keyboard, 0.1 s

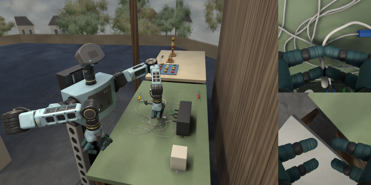R -218 648 684, -1 100 -1, 85 1 52, 18, tips 19 -17 109, 19 17 109, -19 17 109, -19 -17 109. L 89 801 1133, 2 100 1, 35 -2 94, 0, tips 19 5 109, 19 -7 110, -19 -9 107, -19 9 107. Base. Camera 853, -2 47 88, 100 5 0

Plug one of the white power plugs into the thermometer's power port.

L> d10 f6 s12
